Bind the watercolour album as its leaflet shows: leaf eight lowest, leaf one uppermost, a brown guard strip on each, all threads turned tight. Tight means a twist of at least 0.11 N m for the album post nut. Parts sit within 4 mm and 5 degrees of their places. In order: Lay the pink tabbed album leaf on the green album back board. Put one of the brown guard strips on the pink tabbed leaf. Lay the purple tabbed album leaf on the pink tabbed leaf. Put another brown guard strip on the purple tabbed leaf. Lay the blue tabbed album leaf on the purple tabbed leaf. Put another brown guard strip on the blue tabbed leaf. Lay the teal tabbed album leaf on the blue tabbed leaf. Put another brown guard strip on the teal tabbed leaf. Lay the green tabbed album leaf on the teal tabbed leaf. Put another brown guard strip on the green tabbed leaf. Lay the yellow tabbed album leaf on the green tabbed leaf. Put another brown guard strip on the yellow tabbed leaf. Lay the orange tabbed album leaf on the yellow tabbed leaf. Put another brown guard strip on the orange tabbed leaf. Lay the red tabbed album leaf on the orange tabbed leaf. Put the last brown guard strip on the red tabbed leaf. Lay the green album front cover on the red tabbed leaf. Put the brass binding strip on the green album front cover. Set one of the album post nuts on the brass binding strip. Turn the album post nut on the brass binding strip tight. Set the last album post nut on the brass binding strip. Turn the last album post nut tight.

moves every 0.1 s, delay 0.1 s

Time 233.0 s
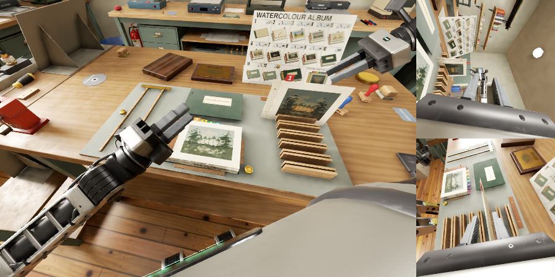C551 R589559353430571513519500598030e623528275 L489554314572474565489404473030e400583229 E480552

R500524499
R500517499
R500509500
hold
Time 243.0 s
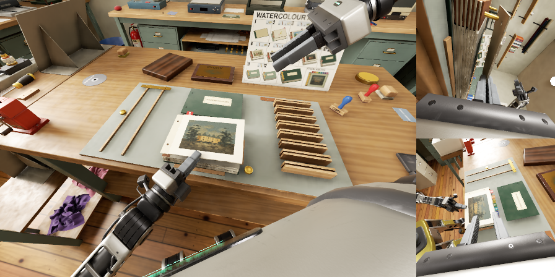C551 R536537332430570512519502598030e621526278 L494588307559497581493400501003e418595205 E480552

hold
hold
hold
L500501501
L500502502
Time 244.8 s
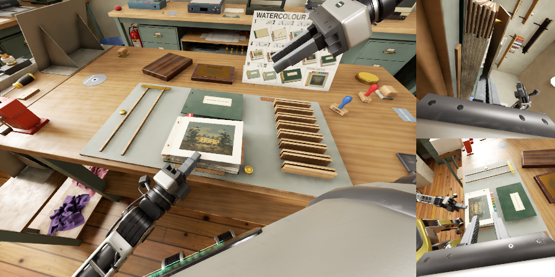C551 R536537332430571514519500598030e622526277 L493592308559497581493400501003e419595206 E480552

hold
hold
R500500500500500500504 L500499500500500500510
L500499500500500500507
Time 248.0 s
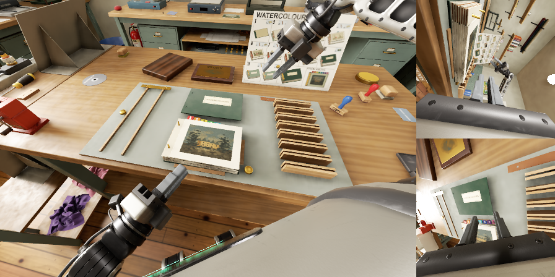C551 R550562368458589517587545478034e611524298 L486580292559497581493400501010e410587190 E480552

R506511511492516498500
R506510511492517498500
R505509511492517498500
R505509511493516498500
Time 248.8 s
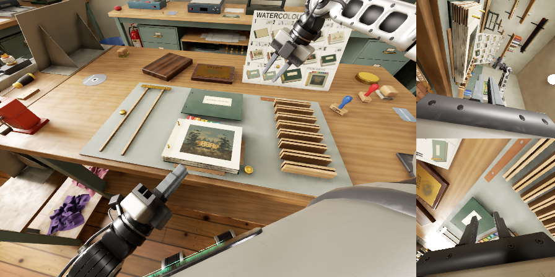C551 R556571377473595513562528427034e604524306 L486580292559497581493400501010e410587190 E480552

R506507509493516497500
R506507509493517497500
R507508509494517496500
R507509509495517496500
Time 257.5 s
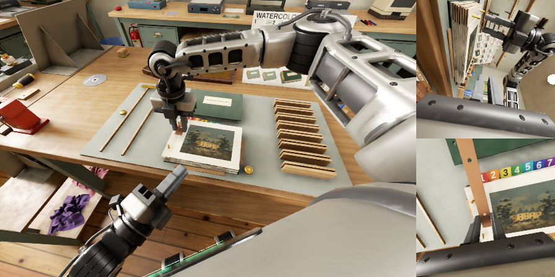C551 R477590332500600500598500481023e549526328 L486580292559497581493400501010e410587189 E480552

R497500495
R497500495
R498500495
R498500495
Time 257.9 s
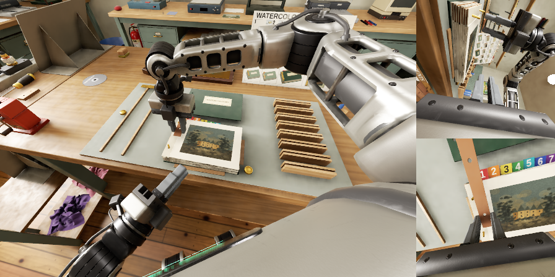C551 R476590330500600500598500481023e548526328 L486580292559497581493400501010e410587189 E480552

R497500494
R497500494
R498500495
R498500496
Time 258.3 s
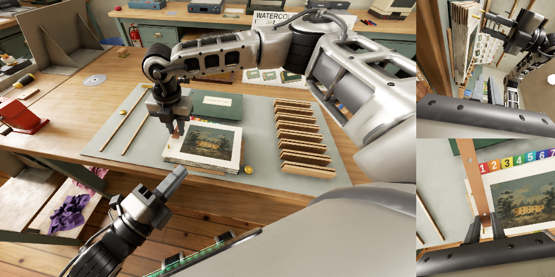C551 R475590328500600500598500481023e547526328 L486580292559497581493400501010e410587189 E480552

R497500495500501500500
R497501495
R497501495
R498500495
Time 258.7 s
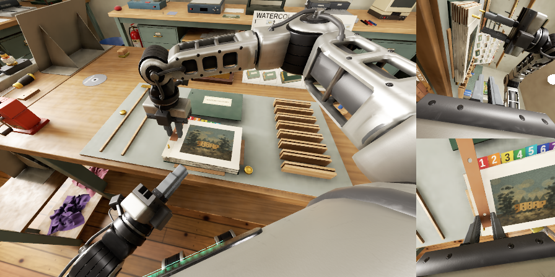C551 R474591326500600500598500480023e545527328 L486580292559497581493400501010e410587189 E480552

R498500495
R497500495
R497500495
R498500495
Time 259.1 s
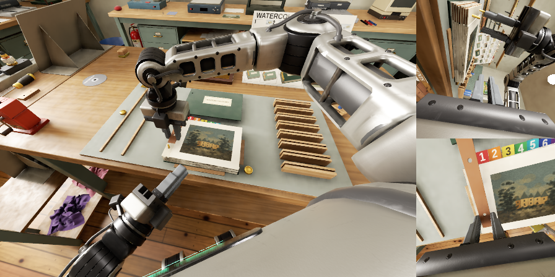C551 R473591323500600500598500480023e544527327 L486580292559497581493400501010e410587189 E480552

R498500495
R497500495
R497500495
R497500495
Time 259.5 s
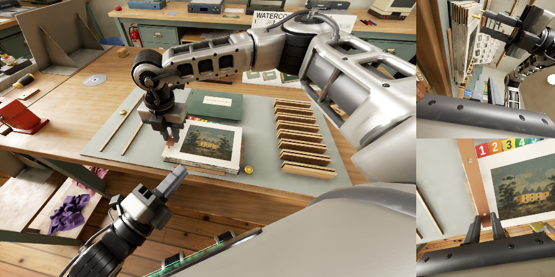C551 R472591321500600500598500480023e543527327 L486580292559497581493400501010e410587189 E480552

R498500495e498498500
R498500495e497498500
R497500495e496498499
R497501495499500500500e498500500
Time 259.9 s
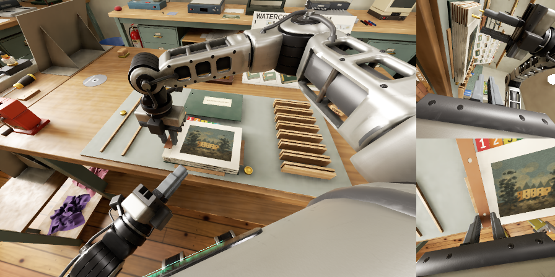C551 R470591319500600500598500480023e541526327 L486581292559497581493400501010e410587189 E480552

R498500495e496499499
R498500495e498500500
R497501495e498502500
R498502496e496500499
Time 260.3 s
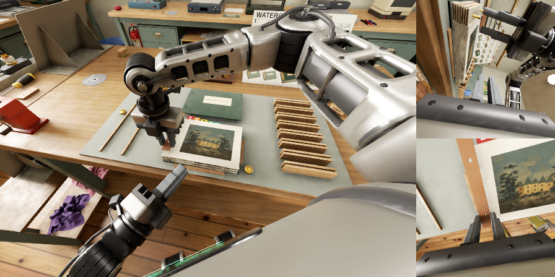C551 R469591317500600499598500480023e540526327 L486580292559497581493400501010e410586189 E480552

R499504498
R499504499
R500505500
R500506500
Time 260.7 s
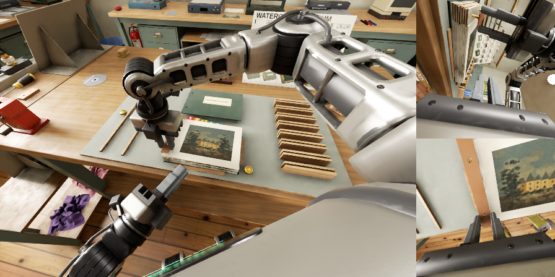C551 R469593316500600499598500480023e540527327 L486580292559497581493400501010e410587189 E480552

R500506500
R500506500
R500505500
hold
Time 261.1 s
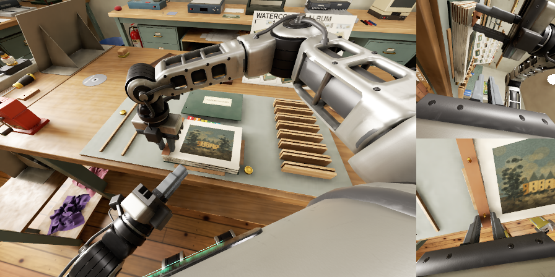C551 R469595316500600499598500480023e539528327 L486580292559497581493400501010e410587189 E480552

hold
hold
R500499500500501500540
R500499500500501500540
R500500500500500500540
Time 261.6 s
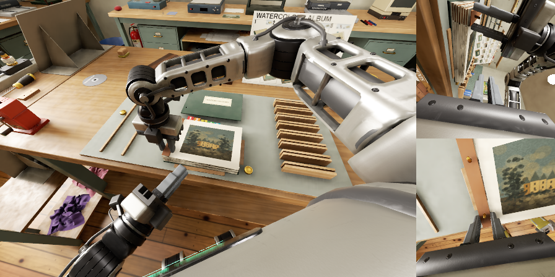C551 R469595316500600499598500479044e539528327 L486580292559497581493400501010e410587189 E480552

R500500500500500500540
R500500500500500500540
R500500500500500500517
hold
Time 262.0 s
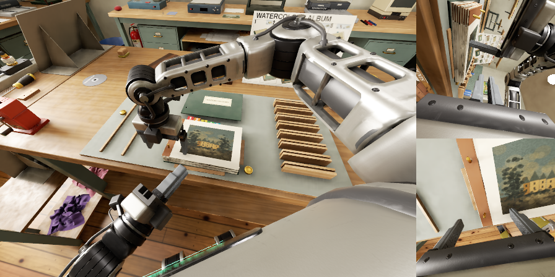C551 R469595316500600499598500479110e539528327 L486580292559497581493400501010e410587189 E480552

hold
R500494500
R500482500
R506473504501500503500
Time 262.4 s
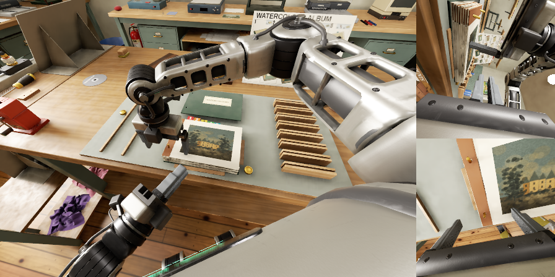C551 R469593316500600499598500479110e540526327 L486580292559497581493400501010e410587189 E480552

R514472512503500508500
R523475519504501513500
R527480523505501516500
R529483524505501517500
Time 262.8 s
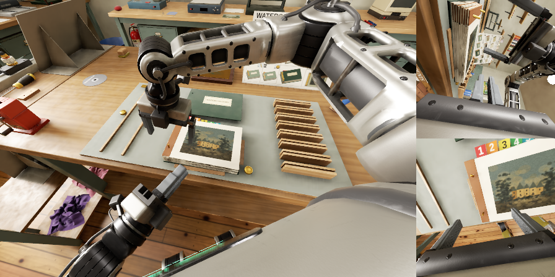C551 R476582322485599504596515479110e559523327 L486580292559497581493400501010e410587189 E480552

R530484525505502517500
R530484525505502517500
R530485525505501517500
R530488526505500517500
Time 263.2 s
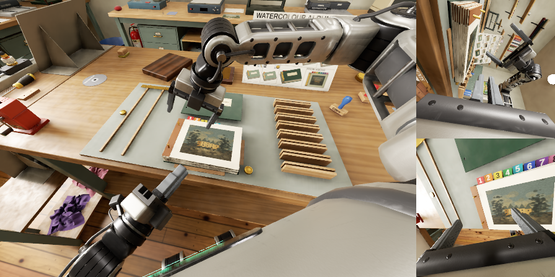C551 R490574333460591513588542479110e587526319 L486580292559497581493400501010e410587189 E480552

R531491527504500517500
R531493527504500517500
R531495527504499518500
R531499528503499518500
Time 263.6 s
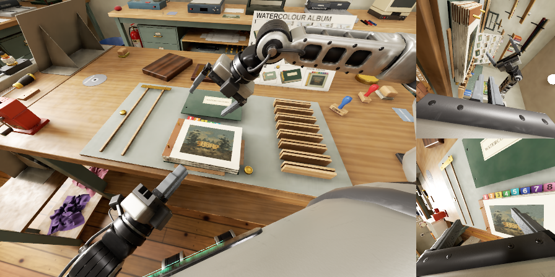C551 R503570345437576518574565483110e606530304 L486580292559497581493400501010e410587190 E480552

R531501529503498517500
R531503529503498517500
R532504529503498518500
R532504529504497518500
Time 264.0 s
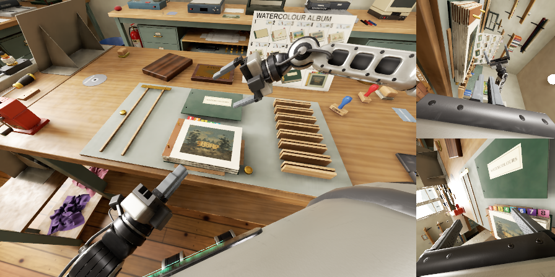C551 R519571359417552520551585488110e613533295 L486580292559497581493400501010e410587190 E480552

R532504529504497518500
R529506527503498517500
R525511524503498515500
R517518517503498511500e489516510
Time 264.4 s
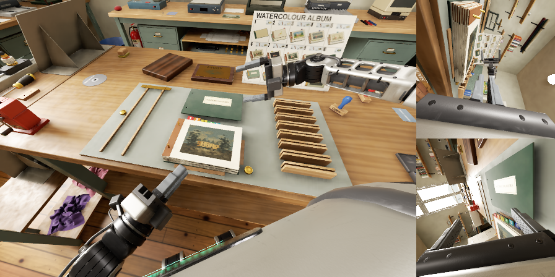C551 R533575371406529519528596494110e611539297 L486580292559497581493400501010e410587189 E480552

R507524509e490512509
R500524504500500501500
R498520501
R499513500
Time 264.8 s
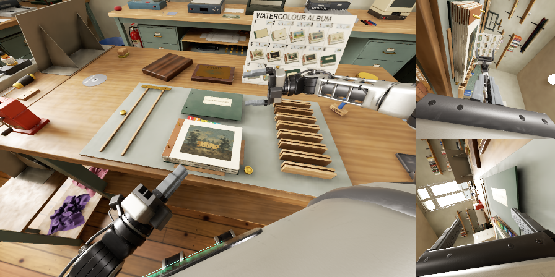C551 R535584373405524518524597495110e607544300 L486580292559497581493400501010e410587189 E480552

R500505500
hold
hold
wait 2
R499501500
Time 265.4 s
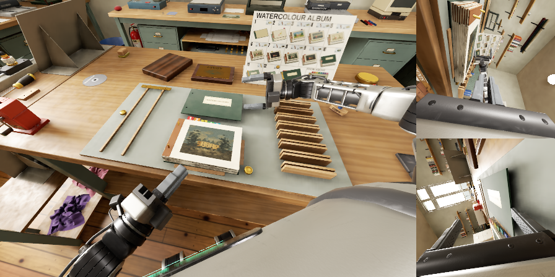C551 R534586373405525518524597495110e606545300 L486580292559497581493400501010e410587189 E480552

R498503500501500501500
R498504500
R499505500500500500500
R499504500
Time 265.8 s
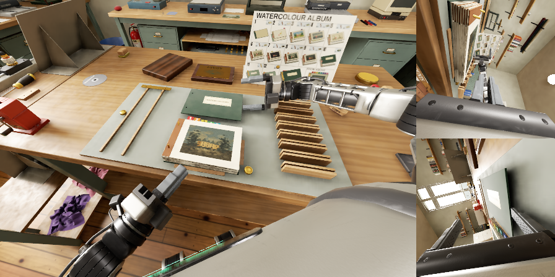C551 R534588373405524518524597496110e606546300 L486580292559497581493400501010e410587189 E480552

R499505500
R500505500
R500505500
R500505500
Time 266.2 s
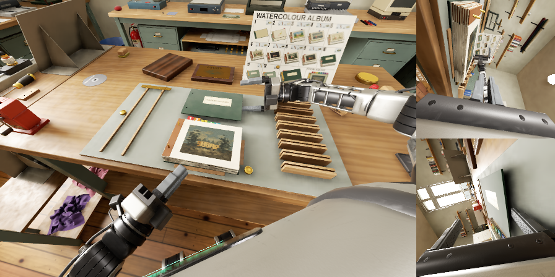C551 R534589374405523518523597496109e605547301 L486580292559497581493400501010e410587190 E480552

R500500500
hold
hold
hold
hold
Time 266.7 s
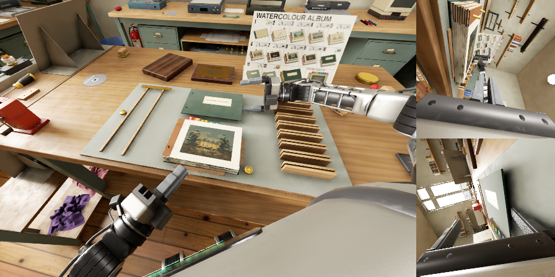C551 R534589373405524518523597496110e605546301 L486580292559497581493400501010e410587189 E480552

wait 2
R498500501
R496500501
R494500501
R494500501
R494500501
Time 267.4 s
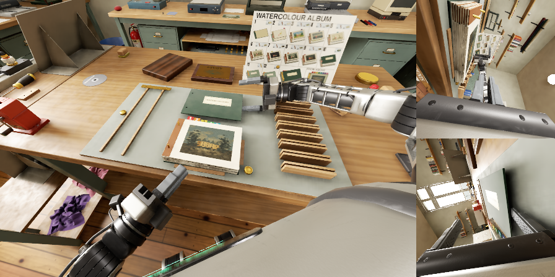C551 R532589374405524518524597496110e605547301 L486580292559497581493400501010e410587189 E480552

R494500501
R493500501
R495500501
hold
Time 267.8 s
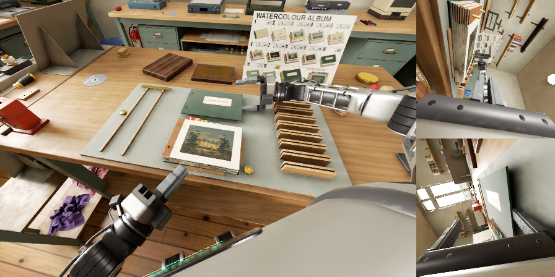C551 R529589374405524518524597496110e604547302 L486580292559497581493400501010e410587189 E480552

hold
R500500500500500500460
R500500500500500500460
R500500500500500500460
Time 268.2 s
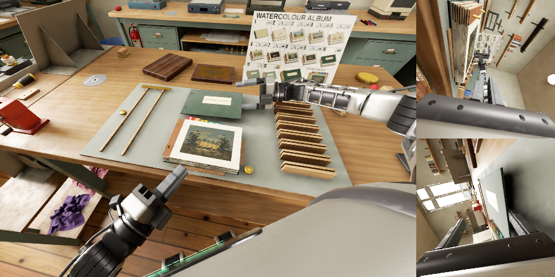C551 R529589374405524518524597496070e604547302 L486580292559497581493400501010e410587189 E480552

R500499501500500500460
R500499501500500500460
R500500500500500500470
hold
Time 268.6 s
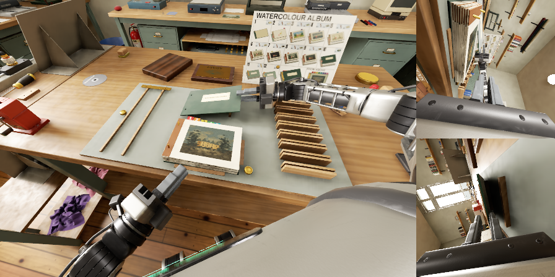C551 R529589374405524518524597495003e604547302 L486580292559497581493400501010e410587189 E480552

hold
hold
R500494500
R500488500
R500480500
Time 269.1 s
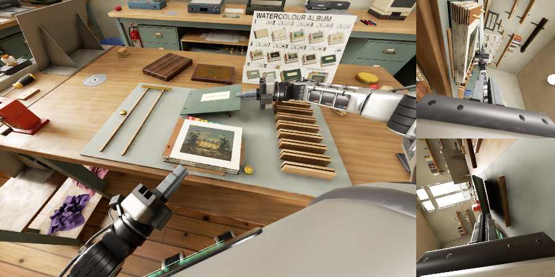C551 R529587374405525518524597495003e604546302 L486580292559497581493400501010e410587189 E480552

R500473500
R501467500
R500466499
R500469500
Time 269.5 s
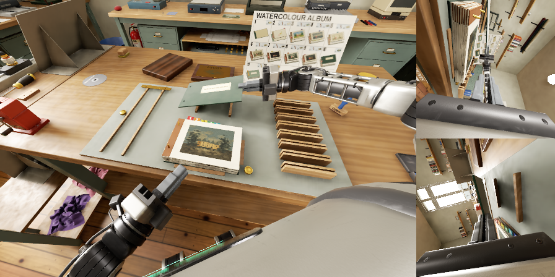C551 R529575374405525518524597495003e608540300 L486580292559497581493400501010e410587189 E480552

R500473500
R500478500
R500483500501500501500
R500490500
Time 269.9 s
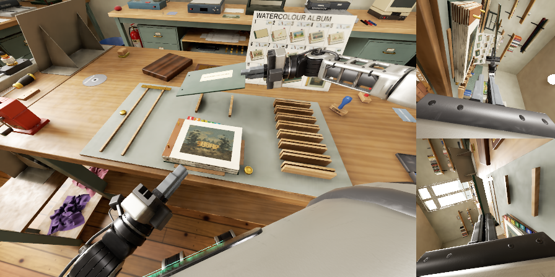C551 R529564374405525518524597495003e609537299 L486580292559497581493400501010e410587189 E480552

R500496500500500501500
hold
hold
R501496489503501502500 L500500500500500500520
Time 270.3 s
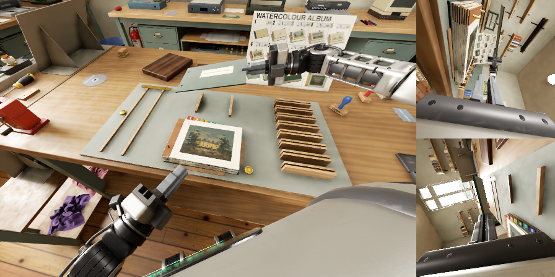C551 R529562374405524518523597496003e609537299 L486580292559497581493400501011e410587189 E480552

R502491477505503503500
R504486467507504504500
R505483460509504504500
R505482456510504504500
